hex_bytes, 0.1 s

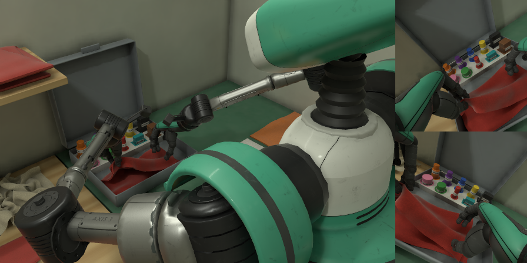R -109 736 963, -21 97 -14, -68 -5 73, 34, tips 15 22 124, 24 71 125, 6 71 125, -10 40 66, -21 39 60. L -229 693 870, 12 99 9, 63 -1 -77, 0, tips 15 -36 125, 25 -50 126, 6 -50 126, -10 -43 56, -22 -42 51. Base. Camera 789, 0 56 83, 100 0 0

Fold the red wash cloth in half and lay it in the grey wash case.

82C7F983E800800800AA1800800800800800800800800800800800800800800800800800800800800800FFF800800800800800800800800800800800800800800800800800800
